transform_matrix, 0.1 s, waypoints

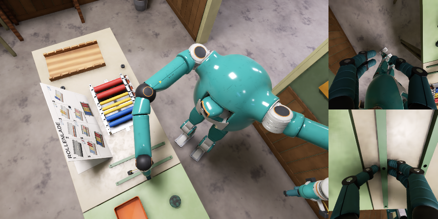R 573 -63 17, 0 0 -100, -34 -94 0, 22, tips 0 -20 145, 12 19 147, -12 19 146. L 254 448 310, 1 0 -100, 76 -65 1, 32, tips 0 25 145, 12 -24 147, -12 -24 147. Base. Camera 665 63 1147, -34 -24 -91, -69 73 7
right matrix: 0.940 -0.342 0.001 0.573 -0.342 -0.940 0.000 -0.063 0.001 0.000 -1.000 0.017; gripper: 0.022; thumb: 0.000 -0.020 0.145; index: 0.012 0.019 0.147; middle: -0.012 0.019 0.146
left matrix: 0.649 0.761 0.007 0.254 0.761 -0.649 -0.004 0.448 0.002 0.008 -1.000 0.310; gripper: 0.032; thumb: 0.000 0.025 0.145; index: 0.012 -0.024 0.147; middle: -0.012 -0.024 0.147
base: 0.000 0.000 0.000

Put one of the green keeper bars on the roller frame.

right matrix: 0.939 -0.343 0.000 0.573 -0.343 -0.939 0.000 -0.064 0.000 0.000 -1.000 0.016; gripper: 0.017; thumb: 0.000 -0.016 0.145; index: 0.012 0.015 0.147; middle: -0.012 0.016 0.146
left matrix: 0.649 0.761 0.007 0.255 0.761 -0.649 -0.004 0.448 0.001 0.008 -1.000 0.310; gripper: 0.031; thumb: 0.000 0.025 0.146
